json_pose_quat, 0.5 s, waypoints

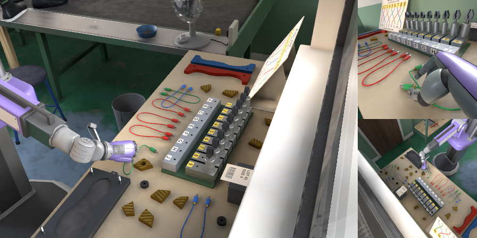R 612 235 37, -36 59 -73, 82 57 6, 9, tips 15 28 122, 15 67 123, 6 36 87, -8 31 78, -18 32 70. Base. Camera 1395 -474 962, -48 63 -61, 81 58 -4
{"arm": {"position": [0.612, 0.235, 0.037], "rotation": [0.315, -0.419, -0.829, -0.194], "gripper": 0.009, "thumb": [0.015, 0.028, 0.122], "index": [0.015, 0.067, 0.123], "middle": [0.006, 0.036, 0.087], "ring": [-0.008, 0.031, 0.078], "little": [-0.018, 0.032, 0.070]}, "base": [0.000, 0.000, 0.000]}

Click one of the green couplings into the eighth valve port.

{"arm": {"position": [0.602, 0.251, 0.008], "rotation": [0.312, -0.414, -0.833, -0.194], "gripper": 0.007, "thumb": [0.015, 0.031, 0.123], "index": [0.015, 0.066, 0.123], "middle": [0.007, 0.036, 0.087], "ring": [-0.008, 0.031, 0.077], "little": [-0.017, 0.033, 0.071]}}
